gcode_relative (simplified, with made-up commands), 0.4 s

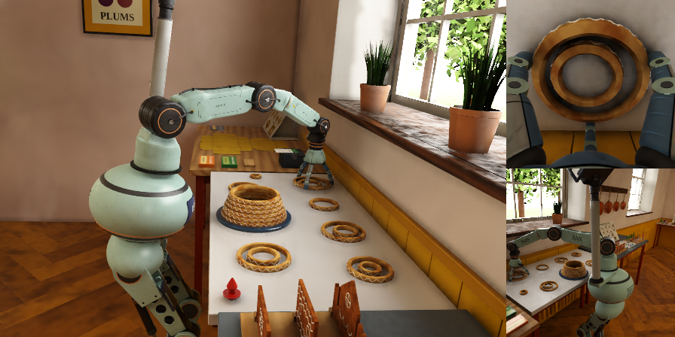R 578 352 815, 0 0 -100, 50 87 -1, 142, tips 0 -87 143, 76 43 144, -75 42 145. Base. Camera 134 -1335 1359, 10 96 -28, 99 -9 5

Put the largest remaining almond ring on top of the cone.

G91 G1 X-27.9 Y-36.6 Z49.4
